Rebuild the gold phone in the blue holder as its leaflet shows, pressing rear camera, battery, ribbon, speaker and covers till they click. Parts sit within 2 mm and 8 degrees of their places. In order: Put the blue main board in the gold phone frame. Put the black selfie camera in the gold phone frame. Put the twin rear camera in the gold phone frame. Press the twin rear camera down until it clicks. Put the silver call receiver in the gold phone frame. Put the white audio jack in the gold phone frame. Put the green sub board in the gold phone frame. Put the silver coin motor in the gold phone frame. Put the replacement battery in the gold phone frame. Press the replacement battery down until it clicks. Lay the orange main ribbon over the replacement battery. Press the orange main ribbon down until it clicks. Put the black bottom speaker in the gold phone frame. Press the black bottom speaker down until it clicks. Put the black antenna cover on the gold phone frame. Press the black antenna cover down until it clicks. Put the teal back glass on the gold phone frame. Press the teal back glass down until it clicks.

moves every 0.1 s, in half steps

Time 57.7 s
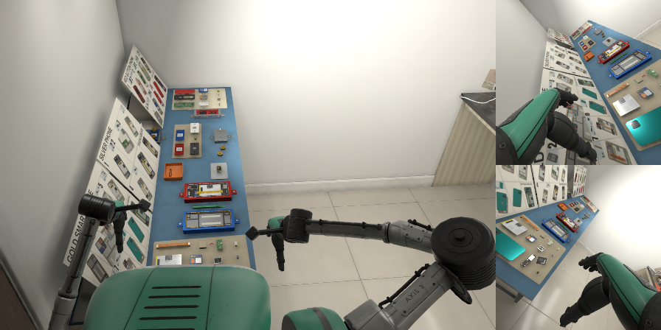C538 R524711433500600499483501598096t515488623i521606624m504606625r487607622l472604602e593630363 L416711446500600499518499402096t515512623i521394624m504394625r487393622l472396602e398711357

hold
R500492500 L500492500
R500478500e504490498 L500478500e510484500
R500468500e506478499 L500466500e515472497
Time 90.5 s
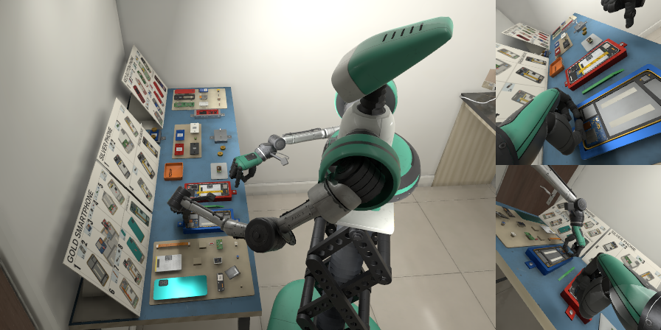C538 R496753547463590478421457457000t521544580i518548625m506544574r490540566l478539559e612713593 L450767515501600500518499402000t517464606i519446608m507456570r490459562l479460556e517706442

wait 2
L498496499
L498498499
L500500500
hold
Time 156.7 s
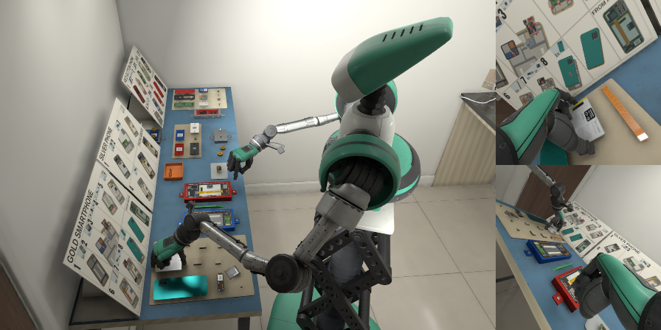C538 R494753558466590473428456446000t521544580i517547624m506544574r490540566l478539559e607705604 L441767464501600499599499512057t515502625i515405626m506457574r490460566l479461559e529708411

Lt500490501i500510501
Lm500500497r500500497
Lt500491501i500509501m500500497r500500497l501499498
Li501509501m500500497l501499498
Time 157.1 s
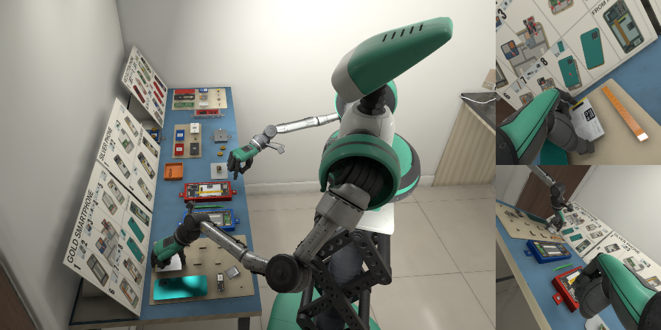C538 R494753558466590473428456446000t521544580i517547624m506544574r490540566l478539559e607705604 L441767464501600499599499512055t515501625i515406626m506456569r490460562l479460556e529708411

Lm500500497r500500497l501499498
Lm500500497r500500497l500500498
L500496500
L500484500i500509501m500500497r500499498l500500498
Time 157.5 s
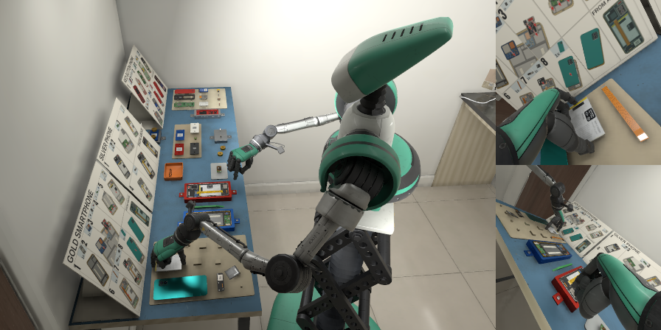C538 R494753558466590473428456446000t521544580i517547624m506544574r490540566l478539559e607705604 L441766464501600499599499512055t515501625i515406626m506456566r491460559l479460553e529708411

L504470505
L520468530
L538472559m500499498r499499499l500499499
L550484576e499514524
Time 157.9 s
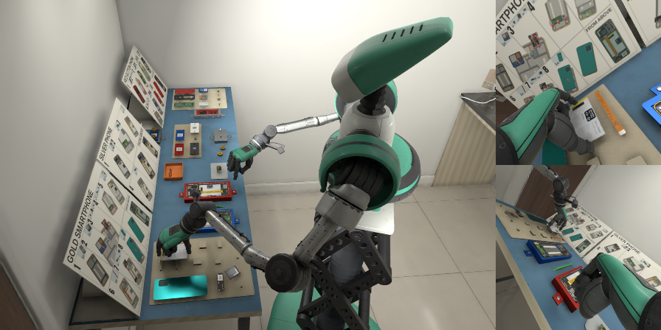C538 R494753558466590473428457446000t521544580i517547624m506544574r490540566l478539559e607705604 L447760473501600499599500512055t515501625i515406626m506456563r490459557l479459552e529709412

L552494583500502500500e498516532
L554498587t501491501r500499499l500499499e501520541
L555500585e503522545
L555500585500502500500
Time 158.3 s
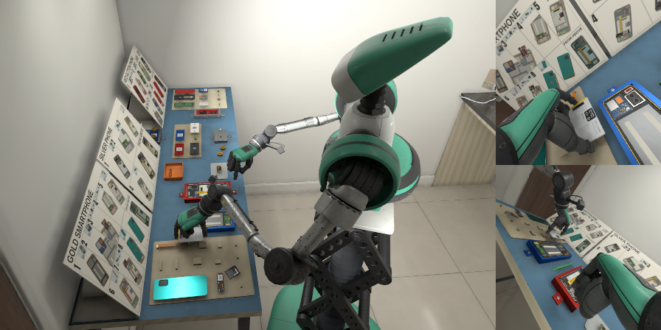C538 R494753558466590473428457446000t521544580i517547624m506544574r490540566l478539559e607705604 L459760491500600499599500511056t515501625i515406626m506455563r490458556l478458551e530713421

L554500584
L552500583
L550502579
L541502562500502500500
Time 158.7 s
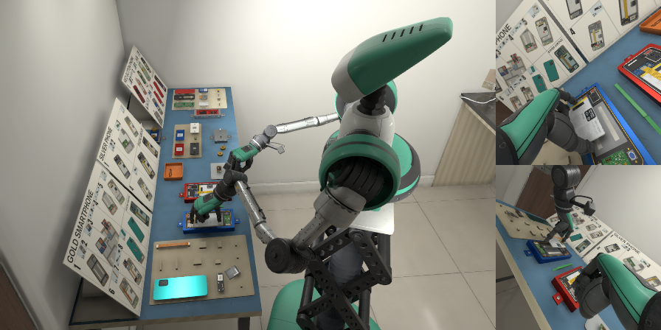C538 R494753558466590473428456446000t521544580i517547624m506544574r490540566l478539559e607705604 L470760509500600499599500510056t516501625i515406626m506455563r490458556l478458551e531717433

L530502543
L516506522
L507510510
L500508503
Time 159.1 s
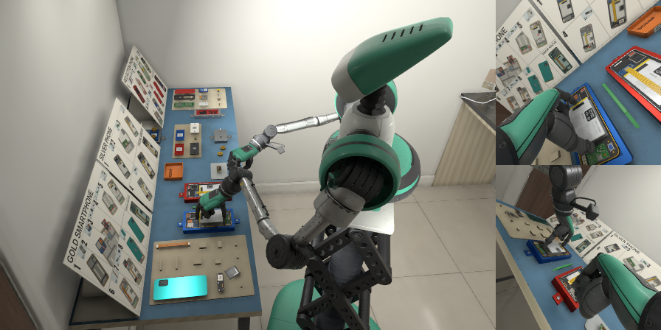C538 R494753558466590473428456446000t521544580i517547624m506544574r490540566l478539559e607705604 L473762513500600499600500509056t516501625i515406626m506455563r490458556l478458551e532718437

hold
hold
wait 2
L501504498503500500500
L501506498506500499500e500498490
